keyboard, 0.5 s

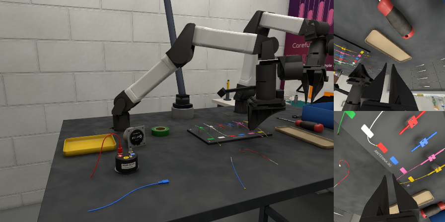R 271 209 703, 9 100 2, 15 -4 99, 15. L 493 137 774, -32 86 -40, 76 -1 -65, 13. Camera 252, 0 22 98, 100 0 0

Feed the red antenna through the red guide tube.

R> a4 f1 s21 k1 q20
